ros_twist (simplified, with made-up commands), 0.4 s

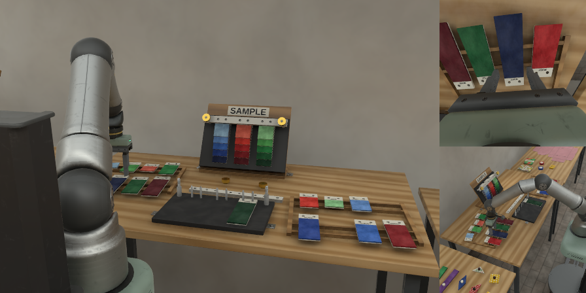R 614 255 47, 0 -1 -100, -13 99 -1, 60. Base. Camera -618 -448 533, 92 26 -28, 27 -96 -1

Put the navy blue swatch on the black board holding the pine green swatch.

twist: {linear: {x: 0.000, y: 0.002, z: -0.029}, angular: {x: 0.00, y: 0.00, z: 0.00}}
gripper: {position: 0.060}
cmd_vel: {linear: {x: 0.000, y: 0.000}, angular: {z: 0.000}}
